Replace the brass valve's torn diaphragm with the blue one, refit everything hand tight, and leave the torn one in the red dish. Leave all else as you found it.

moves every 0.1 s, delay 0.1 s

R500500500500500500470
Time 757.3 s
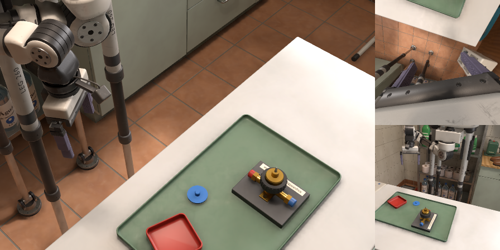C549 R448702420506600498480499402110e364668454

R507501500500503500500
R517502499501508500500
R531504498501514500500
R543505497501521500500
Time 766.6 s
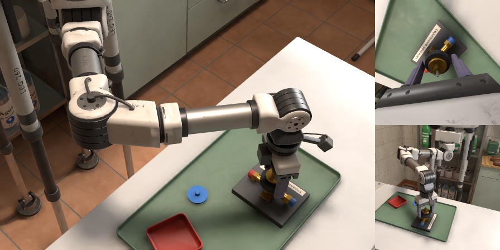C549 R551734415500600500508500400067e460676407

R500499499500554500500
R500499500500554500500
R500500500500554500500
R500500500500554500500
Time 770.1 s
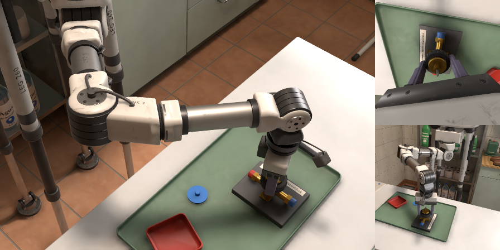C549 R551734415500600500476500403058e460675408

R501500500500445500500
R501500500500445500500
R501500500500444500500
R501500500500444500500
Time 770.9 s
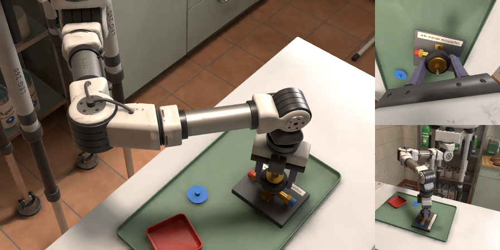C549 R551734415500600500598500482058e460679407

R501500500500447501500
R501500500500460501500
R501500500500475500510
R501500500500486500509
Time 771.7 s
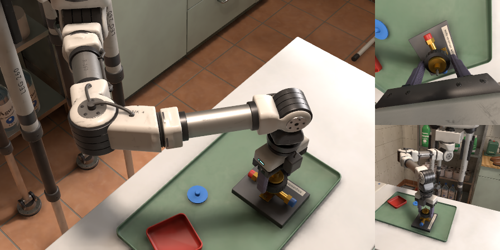C549 R551734415500600500578500562067e461680407

R499500500
hold
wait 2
R500500500500523500500
R500500500500545500500e501499500
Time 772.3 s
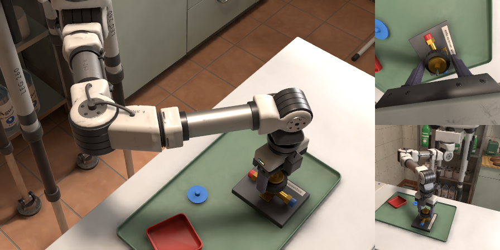C549 R551734415500600500578500562067e461680407

R500500500500554500500
R500500500500554499500
R500500500499554500500
R500500500500555500500
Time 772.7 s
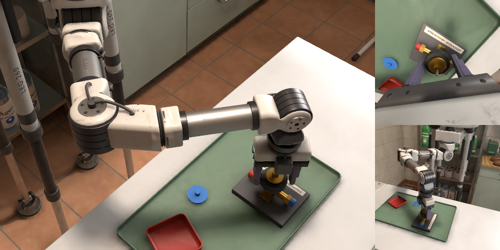C549 R551734415500600500600500494067e460679407

R500500500500555500500
R500500500500554500500e500499500
R500500500500554500500
R500500500500555500500
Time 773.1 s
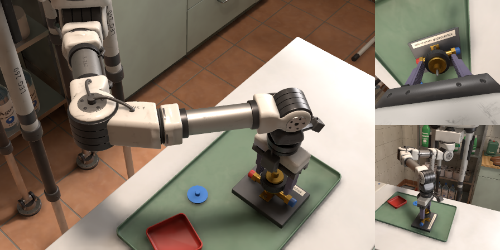C549 R551734415500600500564500423067e461678407

R500500499499555500500
R500500500500554500500
R500500501500554499500
R500500500500554500500
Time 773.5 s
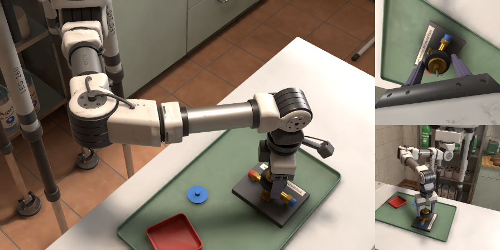C549 R551734415500600500488500401067e461675408

R500500500500554500500
R500500500500555500500
R500500500500555500500
R500500499500554500500e500495501
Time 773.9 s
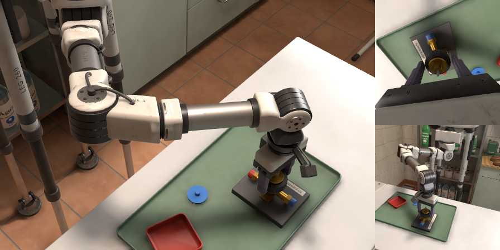C549 R551734415500600500419500441067e460673408

R500500500500554500500
R500500500500555500500
R500499500500555500500
R500500500500552500500
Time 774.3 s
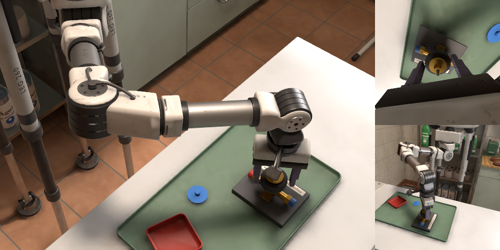C549 R551734415500600500402500518067e460670409

R500500500500539500500
R500500500500524500460
R500500500500512500460
R500500500500505500460
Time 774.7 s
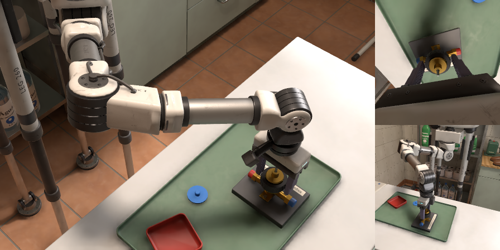C549 R551734415500600500429500570067e461667409

hold
hold
R501500500500500500460
R501500500500500500490
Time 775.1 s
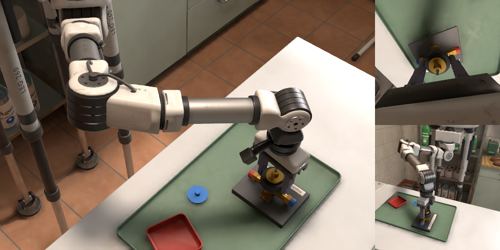C549 R551734415500600500432500573057e461666409

R501500500500500500490
R501500500500500500490
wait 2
R501500500500477500500e499507498
R501500500500454500500
R501500500500446500500
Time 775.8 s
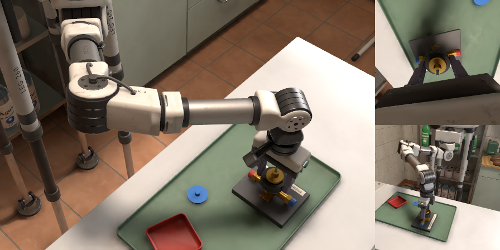C549 R551734415500600500417500556057e461667409

R501500500500445500500
R501500500500444500500
R501500500500444500500
R501500500500445500500
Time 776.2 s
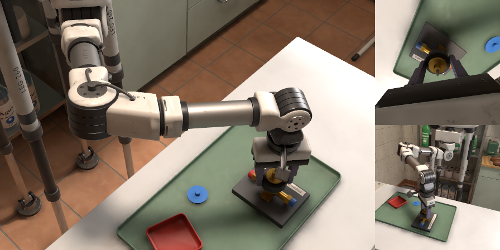C549 R551734415500600500402500479057e460671408

R501500500500445500500
R501500500500444500500
R501500500500444500500
R501500500500445500500
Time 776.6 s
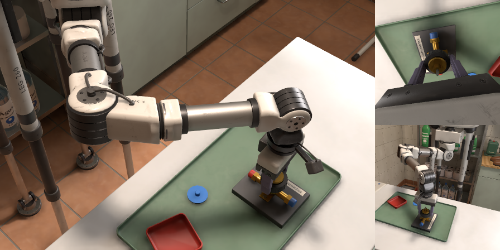C549 R551734415500600500448500414057e460673408

R501500500500445500500e500509499
R501500500500444500500
R500500500500444500500
R500500500500445500500
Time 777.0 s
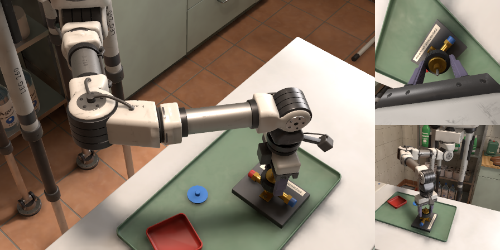C549 R551734415500600500527500404057e460677407

R501500500500445500500
R501500500500445500500
R501500500500445500500
R500500500500445500500
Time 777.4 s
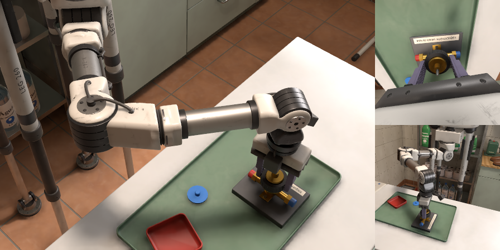C549 R551734415500600500589500454057e460678407

R500500500500445500500
R501500500500446500500
R501500500500448500500
R501500500500461500500
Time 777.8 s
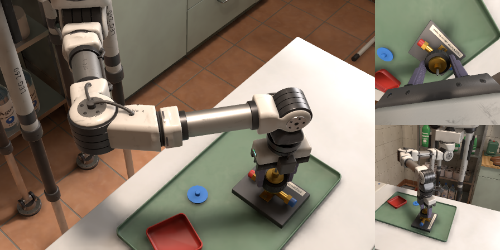C549 R551734415500600500594500533057e460680407

R501500500500476500510
R501501500500487500500
R501501500500494500500
R500500500
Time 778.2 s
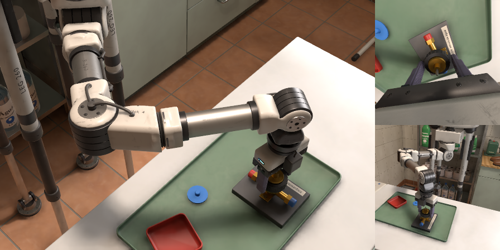C549 R551734415500600501578500562067e461680407

hold
hold
hold
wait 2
R500500500500523500500
